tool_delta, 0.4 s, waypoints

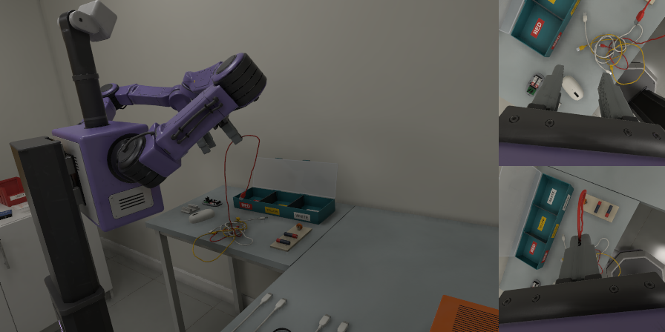R -64 202 1083, 49 86 13, -6 18 -98, 2. L -185 258 1275, 36 93 3, -27 13 -95, 50. Base. Camera 573, -3 26 96, 99 12 0

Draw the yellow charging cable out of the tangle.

R542571540478496556498 L492572595504494463500 B500500500
